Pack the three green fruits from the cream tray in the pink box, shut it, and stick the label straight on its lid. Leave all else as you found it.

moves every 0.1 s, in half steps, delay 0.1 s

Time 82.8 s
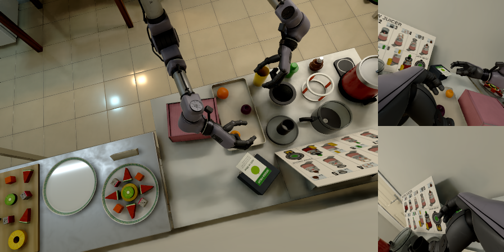C572 R538691305588534534536500407047t515516624i523579626m505578625r489540566l473537560e460662388 L555691360421553469464500593058t515490624i524417625m505417625r489460566l473463560e550660471

hold
hold
hold
hold
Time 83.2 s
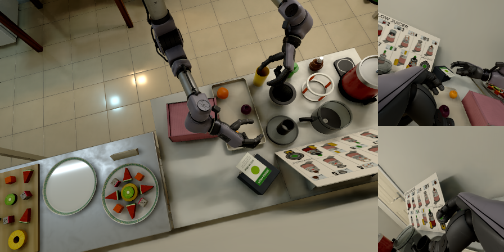C572 R540691305587535536538500407047t515516624i523579626m505578625r489540566l473537560e464662387 L557691361421553468462500593058t515490624i524417625m505417625r489460566l473463560e551660473

hold
hold
R488506484488498505500
R479510468475498511500
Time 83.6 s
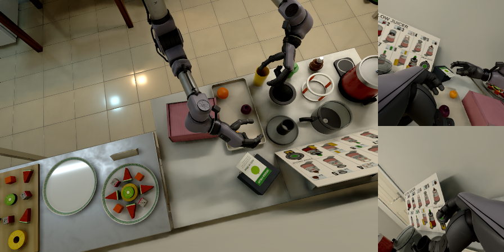C572 R541691305587535535538499407047t515516624i523579626m505578625r489540566l473537560e464662387 L557691361421553468462500593058t515490624i524417625m505417625r489460566l473463560e551660473

R476508465466496514500
R483506476464496514500
R488506484462496513500
R490504486462496515500
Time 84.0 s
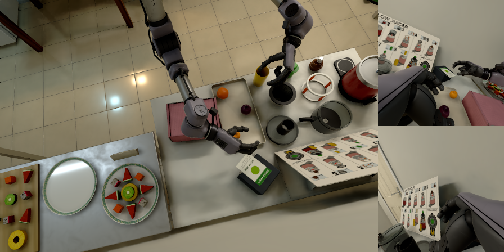C572 R536693299582550527541481411047t515516624i523579626m505578625r489540566l473537560e462662383 L557691361421553468462500593058t515490624i524417625m505417625r489460566l473463560e551660473

R490502486463496516500
R490504486463496516500
R490506486462496515500
R490506486462496515500
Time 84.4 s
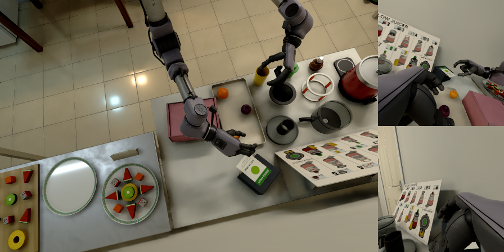C572 R534695295575565514547463420047t515516624i523579626m505578625r489540566l473537560e462662383 L557691361421553468462500593058t515490624i524417625m505417625r489460566l473463560e551660473

R488504486464496514500
R488504486462496515500
R488506484462496515500
R487508483464496514500
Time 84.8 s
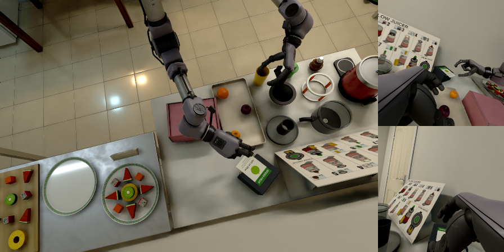C572 R531696292568574497554448434047t515516624i523579626m505578625r489540566l473537560e461662384 L557691361421553468462500593058t515490624i524417625m505417625r489460566l473463560e551660473

R480512470469496513500
R472514462475496511500
R479510472486498506500
R491504489
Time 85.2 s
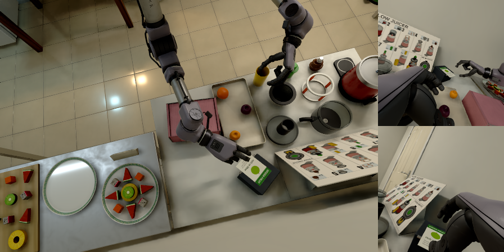C572 R527699285562577484560440447047t515516624i523579626m505578625r489540566l473537560e458661380 L557691361421553468462500593058t515490624i524417625m505417625r489460566l473463560e551660473

hold
hold
R506530496t500502500i500497500m500498500
R511560491t500505500i499494500m500495500
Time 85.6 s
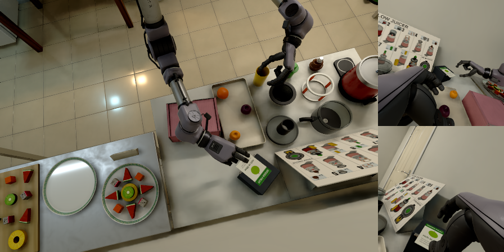C572 R526699284562577483560440448047t515516624i523578626m505578625r489540566l473537560e458661379 L557691361421553468462500593058t515490624i524417625m505417625r489460566l473463560e551660473

R517566487t500505500m500495500
R521552481t500505500i499493500m500495500
R521534481t500504500i499493500m500495500
R520520483t500504500i499493500m500495500
